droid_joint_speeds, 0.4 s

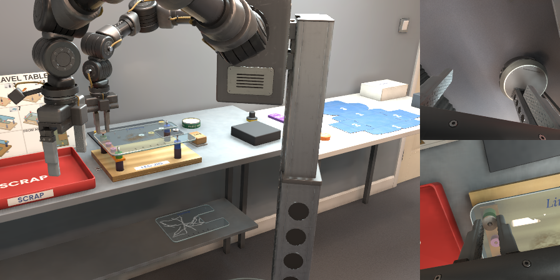R joints 92 4 -113 76 -68 7 34, 557 -63 958, 0 0 -100, -76 -65 0, 21. L joints -31 120 17 118 -62 14 134, 396 494 1102, 0 0 -100, 0 -100 0, 110. Torso joints 843. Base. Camera -4 1234 1453, 13 -92 -36, -99 -15 2

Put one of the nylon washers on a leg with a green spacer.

[-0.03, -0.01, -0.01, -0.02, 0.02, -0.01, -0.01, 0.85, 0.00, 0.00, 0.00, 0.00, 0.00, 0.00, 0.00, 0.00, 0.000, 0.000, 0.000, 0.000]
